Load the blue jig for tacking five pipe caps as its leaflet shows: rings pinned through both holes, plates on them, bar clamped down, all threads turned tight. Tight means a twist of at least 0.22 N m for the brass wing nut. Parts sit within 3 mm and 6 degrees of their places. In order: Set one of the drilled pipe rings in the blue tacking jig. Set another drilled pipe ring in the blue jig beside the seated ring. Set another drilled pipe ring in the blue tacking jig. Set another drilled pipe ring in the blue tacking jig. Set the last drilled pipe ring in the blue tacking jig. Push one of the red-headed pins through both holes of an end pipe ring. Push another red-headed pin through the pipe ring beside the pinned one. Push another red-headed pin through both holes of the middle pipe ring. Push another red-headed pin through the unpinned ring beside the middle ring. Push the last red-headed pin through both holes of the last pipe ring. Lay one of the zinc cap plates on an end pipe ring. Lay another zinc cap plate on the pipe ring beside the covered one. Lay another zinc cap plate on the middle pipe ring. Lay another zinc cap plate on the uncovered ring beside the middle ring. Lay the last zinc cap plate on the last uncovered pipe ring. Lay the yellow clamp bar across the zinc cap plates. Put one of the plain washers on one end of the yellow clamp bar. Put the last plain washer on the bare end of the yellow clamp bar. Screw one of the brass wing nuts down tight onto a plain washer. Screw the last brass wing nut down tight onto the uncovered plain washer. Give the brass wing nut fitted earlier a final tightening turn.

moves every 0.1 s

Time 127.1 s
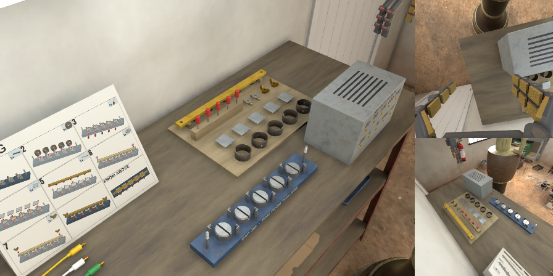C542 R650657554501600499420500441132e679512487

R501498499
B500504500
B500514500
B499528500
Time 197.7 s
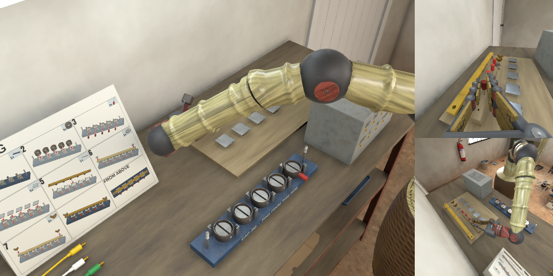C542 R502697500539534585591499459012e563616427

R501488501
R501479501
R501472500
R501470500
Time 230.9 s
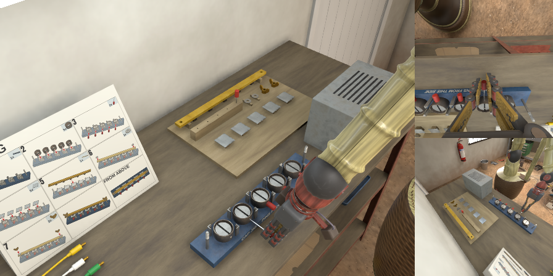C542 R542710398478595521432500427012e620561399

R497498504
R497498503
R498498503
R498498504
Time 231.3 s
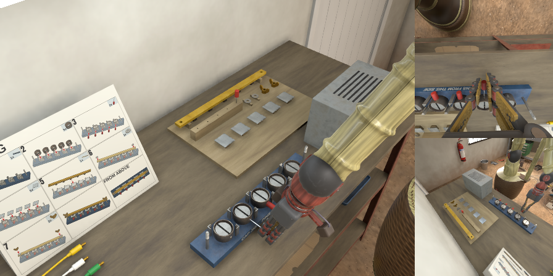C542 R540710399478595521432500427012e619561400

R497498504
R497498504
R497499504
R497499504
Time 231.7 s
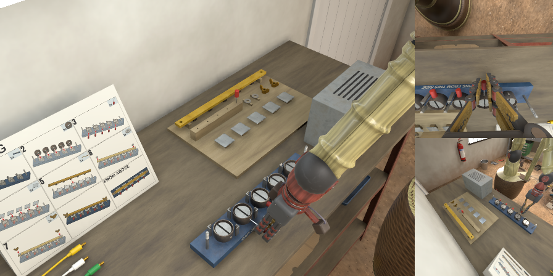C542 R538710401478595521432500427012e617561401

R498498503
R498498503
R497498504
R497498504
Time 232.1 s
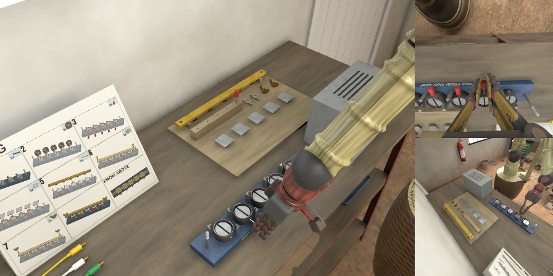C542 R537710403478595521432500427012e616562401

R498498504
R498498504
R498498503
R497498503
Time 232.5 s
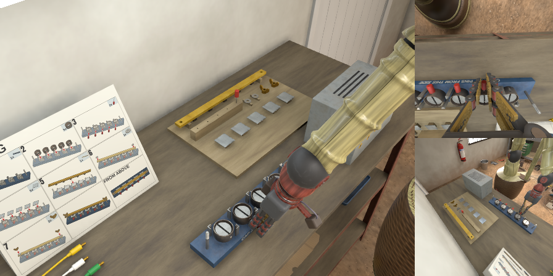C542 R535710404478595521432500427012e616562402

R497498504
R497498504
R498498504
R499498502
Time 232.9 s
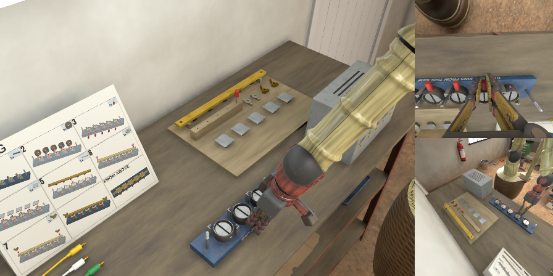C542 R533710406478595521432500427012e614562403

R500498501
hold
hold
R500498500500500500510
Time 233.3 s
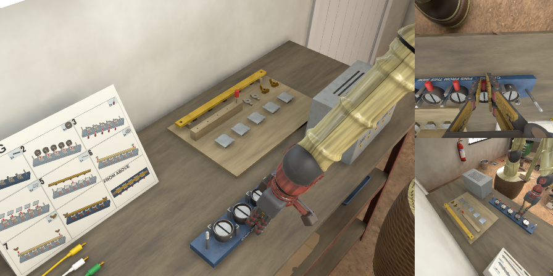C542 R533710406478595521432501427012e614563403

R500498500500500500508
hold
hold
hold
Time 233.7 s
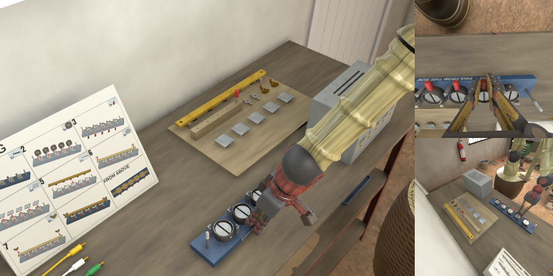C542 R533710406478595521432501427019e614563403

hold
R502498500
hold
hold
R502489499
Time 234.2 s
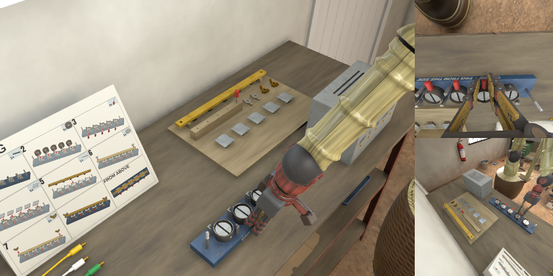C542 R533710406478595521432501427020e614562403

R503479500501499500510
R504473508501496496500
R504474519502492491500
R500479533503488485500
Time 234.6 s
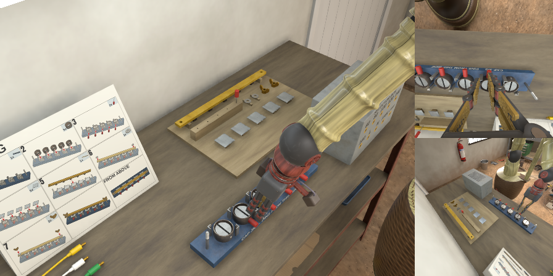C542 R534699412484596522439508421022e619558405

R499487544504484481500
R498492550504482479500
R499493552505482478500
R499493551505482478500
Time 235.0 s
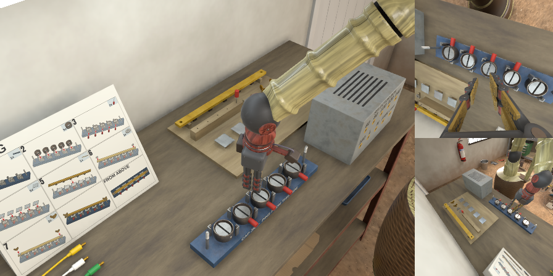C542 R532696433509596526467528410030e609561412

R499493551505481478500
R500493552505481478500
R499493552506481479500
R499493552506481479500
